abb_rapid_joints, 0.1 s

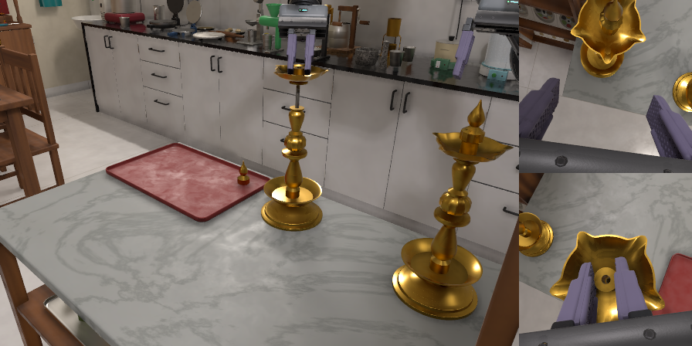R joints 81 22 -94 111 -60 -40 -45, 488 39 343, 51 33 -79, 53 -84 0, 23. L joints -2 22 2 134 50 -115 145, 414 370 368, 41 4 -91, 8 -100 -1, 94. Torso joints 618. Base. Camera 1177 525 524, -68 -58 -44, -65 76 1
T_ROB_R: MoveAbsJ [80.6,22.2,-94.3,110.9,-59.5,-40.3,-45.5], vmax, fine, tool0;
T_ROB_R: g_MoveTo 22.7;
T_ROB_L: MoveAbsJ [-1.7,22.5,2.2,133.7,49.8,-115.1,145.4], vmax, fine, tool0;
T_ROB_L: g_MoveTo 94.0;
Set_torso [617.7];
Set_base [0.0,0.0,0.0];

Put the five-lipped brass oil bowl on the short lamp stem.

T_ROB_R: MoveAbsJ [80.4,22.3,-94.5,110.8,-59.0,-40.4,-46.0], vmax, fine, tool0;
T_ROB_R: g_MoveTo 0.0;
Set_base [-0.1,0.2,0.0];
